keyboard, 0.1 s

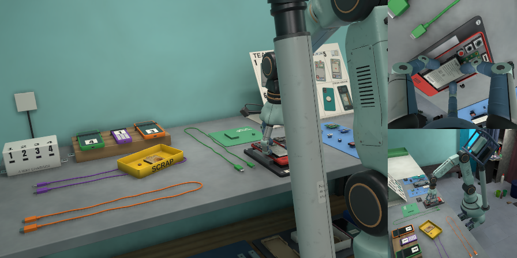R 215 408 997, -2 100 9, 63 -6 78, 47, tips 0 -34 136, 21 12 129, -30 19 137. Base. Camera 440, -2 32 95, 100 6 0

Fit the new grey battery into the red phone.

> r2 z6 middle -1 0 0
